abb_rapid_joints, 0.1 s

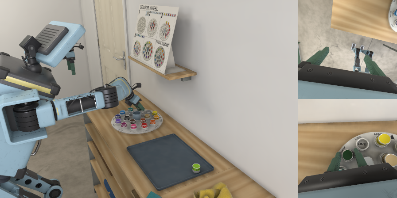R joints 120 -4 -104 61 -115 57 62, 681 85 36, 57 14 -81, 25 -97 1, 42. L joints 155 74 -89 124 -61 112 -124, 348 346 264, 0 0 -100, 0 -100 0, 110. Torso joints 364. Base. Camera 100 -1290 717, 39 83 -39, 90 -44 -4
T_ROB_R: MoveAbsJ [120.0,-3.7,-104.1,60.6,-115.4,56.9,61.9], vmax, fine, tool0;
T_ROB_R: g_MoveTo 41.7;
T_ROB_L: MoveAbsJ [154.6,74.0,-88.7,124.4,-61.3,112.1,-123.8], vmax, fine, tool0;
T_ROB_L: g_MoveTo 110.0;
Set_torso [363.6];
Set_base [0.0,0.0,0.0];

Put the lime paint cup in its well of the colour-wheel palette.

T_ROB_R: MoveAbsJ [122.6,-2.1,-102.7,63.0,-114.0,59.3,61.9], vmax, fine, tool0;
T_ROB_L: MoveAbsJ [154.6,74.0,-88.7,124.4,-61.3,112.0,-123.8], vmax, fine, tool0;
